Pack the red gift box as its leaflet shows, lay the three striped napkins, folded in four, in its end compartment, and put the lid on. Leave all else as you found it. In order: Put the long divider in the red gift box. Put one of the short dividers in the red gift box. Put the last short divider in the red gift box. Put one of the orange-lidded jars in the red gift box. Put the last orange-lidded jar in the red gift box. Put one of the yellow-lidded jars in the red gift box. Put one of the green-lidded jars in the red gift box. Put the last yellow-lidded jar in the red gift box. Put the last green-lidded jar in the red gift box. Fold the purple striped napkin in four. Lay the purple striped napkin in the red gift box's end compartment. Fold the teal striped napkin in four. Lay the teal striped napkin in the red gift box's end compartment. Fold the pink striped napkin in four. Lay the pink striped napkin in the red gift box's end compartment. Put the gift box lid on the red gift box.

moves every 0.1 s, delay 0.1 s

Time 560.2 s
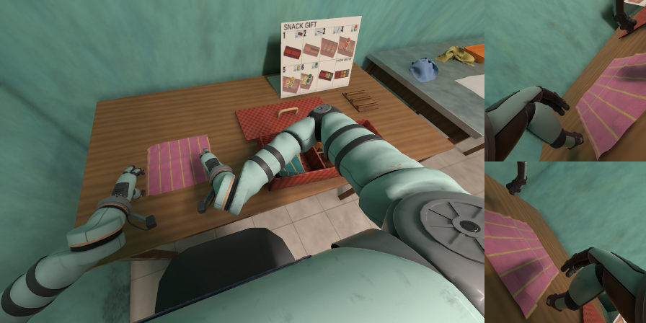C559 R482617316489591539451461578043t512511605i518567605m503567606e559574323 L433618299487590542517544412043t512488605i518433605m503433605e391598206 E483552

R497500509493502499500e500489504 L499499509493500498500
R498499509493502499500 L499499510493501498500
R497499509493502499500 L499499510492501498500
R497499509493502499500 L499499509492500498500
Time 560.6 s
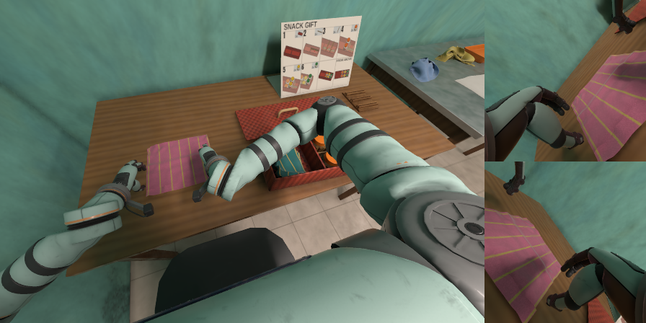C559 R481617319492595529453470583043t513511605i518567605m503567606e559569324 L432618304490594531518533407043t512488605i518433605m503433605e390597213 E483552

R497499509493502499500 L499498509493500498500
R497499509493502499500 L499499509493500498500
R497500509493502499500 L499499509492500498500
R497503510493502499500 L498501511492500498500
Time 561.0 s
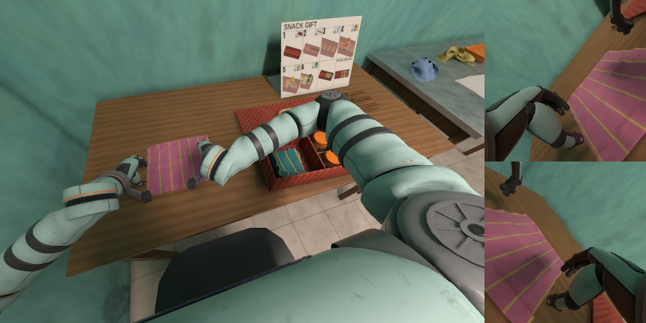C559 R479618323495598519455481587043t513511605i518567605m503567606e559566325 L431619308493598520519521404043t512488605i518433605m503433605e390596221 E483552

R497506511493502499500 L498504512493501498500
R496510511493501498500 L498508512493501498500
R496513511493501498500 L498512513493500498500
R496514511494501499500e497502499 L498513513494500498500
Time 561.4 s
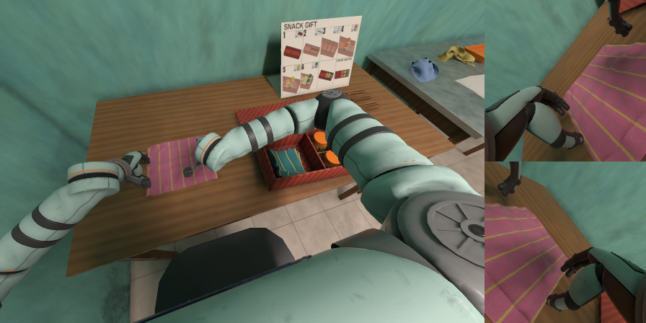C559 R477622328498600508457492590043t513511605i518567605m503567606e559565325 L430622313497600508518509402043t512488605i518433605m503433605e390595228 E483552

R497514510495501499500e496502499 L498513512495500498500
R498513506497500499500 L499514508496500499500
R500513503498500500500 L500512504498500499500
R501510501 L500510501
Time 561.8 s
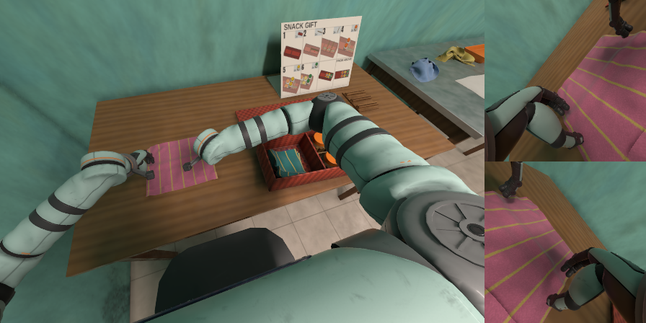C559 R476629332500600501458499591043t513511605i518567605m503567606e557567325 L429629317500600500518501402043t512488605i518433605m503433605e392596232 E483552

R501508500 L501509499500500500500
R501506499 L501506499
R501504499 L500504500
R500502499 L500502499
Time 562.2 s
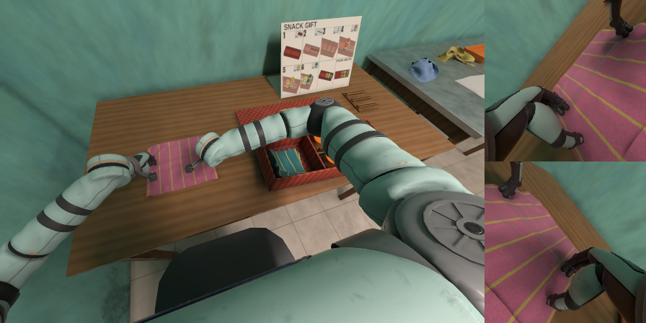C559 R476633332500600500458500591043t513511605i518567605m503567606e557570324 L429633318500600500518500402043t512488605i518433605m503433605e393597232 E483552

Rm500501500 L501500499
hold
Rm501501500 Lt501501500
Lm501500500
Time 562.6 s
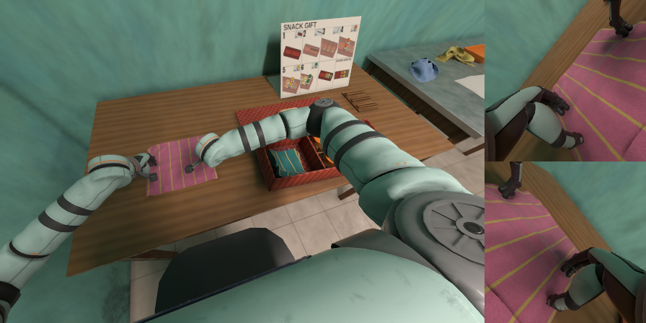C559 R475633333500600500458500591044t512511605i518567605m503568605e557570324 L429634318500600500518500402043t512488605i518433605m503433605e393597232 E483552

hold
Rt501500500
Rt501503500i500497500m500498500 Lt501497500i500503500m500503500
R501501499t501505500i500495500m500495500 Lt500495500i500505500m500505500
L501500499i500505500
Rt500505500i500495500m500495500 Lt500495500i500505500m500505500
R501502500t500505500i500495500m500495500 Lt500495500i500505500m500505500
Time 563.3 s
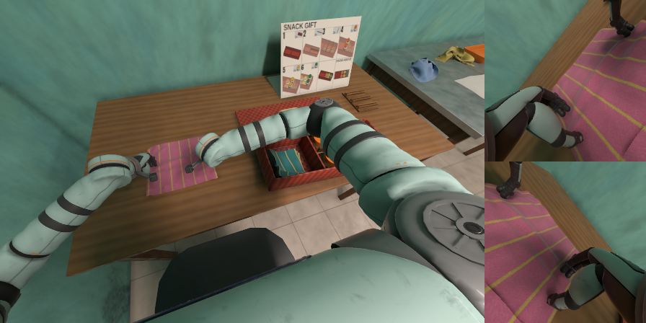C559 R475633332500600500458500591038t512513605i518564605m504564605e557570324 L429634318500600500518500402037t512486605i518437605m504437605e393598232 E483552

Ri500495500 L500501500i500505500m500505500
Rt500505500i500495500m500495500 Lt501495500i500506500m500505500
Rt500505500i500495500m500496500 Lt500494500i500506500m500505500
Rt500506500i500495500m500496500 Li500506500m500505500
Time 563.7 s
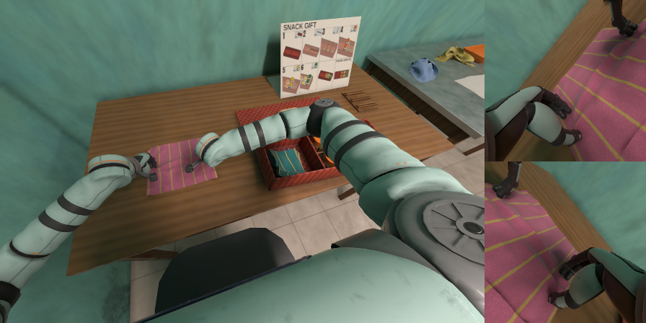C559 R475634333500600500458500591031t512515605i518559605m504559605e557570324 L429634318500600500518500402029t512483605i518442606m504442605e393598233 E483552

Ri500495500m500495500 Lt500493500i500506500m500505500
Rt501507500i500495500 Lt500493500i500506500m500505500
Rt501507500i500494500m500495500 Lt501493500i500506500m500505500
Rt501508500i500494500m500495500 Lt501492499i500507499m500505500
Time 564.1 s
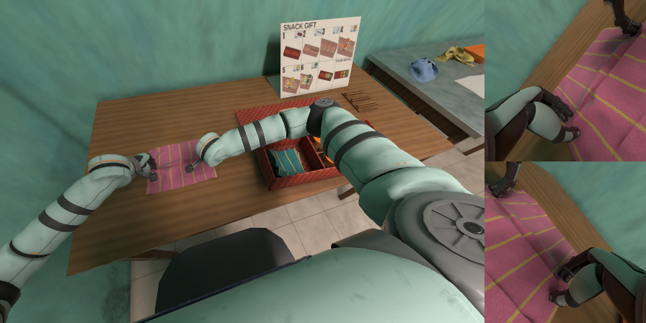C559 R475633333500600500458500591023t512517605i518553606m504553605e557570324 L428634318500600500518500402017t512478605i518449606m504448605e393598233 E483552

Rt500508499i500494500m500495500 Lt501492499i500507499m500505500
Rt500503499i500494500m500495500 Lt500492499i500506499m500505500
Ri500494499m500495500 Li500505500m500505500
Ri500494499m500495500 Lt500495500i500504499m500505500
